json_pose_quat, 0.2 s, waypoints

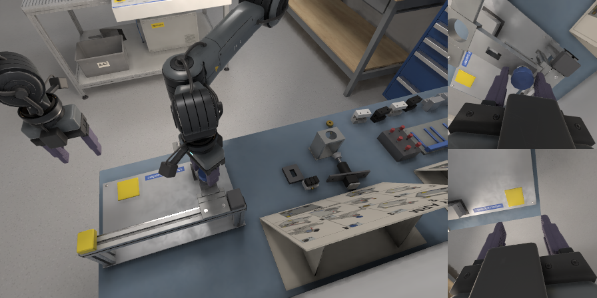R 226 -318 1046, 0 0 -100, 0 -100 0, 63. L 337 -48 998, 0 1 -100, 91 42 0, 46. Base. Camera 625 -77 1500, -56 15 -82, 28 96 -2
{"right": {"position": [0.226, -0.318, 1.046], "rotation": [0.002, -1.000, 0.000, -0.002], "gripper": 0.063}, "left": {"position": [0.337, -0.048, 0.998], "rotation": [0.002, -0.540, -0.842, -0.002], "gripper": 0.046}, "base": [0.000, 0.000, 0.000]}

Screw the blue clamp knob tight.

{"right": {"gripper": 0.064}, "left": {"rotation": [0.003, -0.324, -0.946, -0.001]}}
